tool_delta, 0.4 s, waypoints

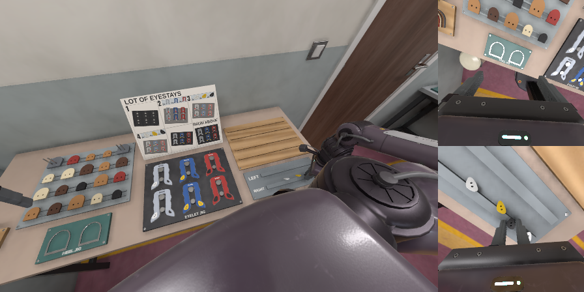R 407 613 298, 0 100 0, 49 0 87, 18. L -513 359 72, 0 100 0, 85 0 52, 110. Base. Head -31 53. Camera 633, 0 80 60, 100 0 0

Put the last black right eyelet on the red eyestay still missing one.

R500500496500500500497 L500500500500500500500 B500500500
